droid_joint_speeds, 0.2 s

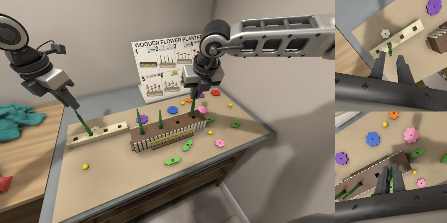R joints 109 48 -107 110 -95 77 -112, 476 -199 996, 29 -3 -96, -9 -100 0, 8. L joints 107 47 -103 96 100 -81 12, 493 207 1015, 12 -9 -99, -58 -81 0, 24. Torso joints 409. Base. Head -13 44. Camera 120 -18 1286, 70 -16 -69, -22 -98 0

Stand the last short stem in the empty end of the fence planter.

[-0.02, 0.15, -0.05, 0.21, -0.14, -0.05, 0.08, 1.00, 0.00, 0.00, 0.00, 0.01, 0.00, 0.00, 0.01, 0.78, 0.000, 0.000, 0.000, 0.00, 0.00, 0.00]
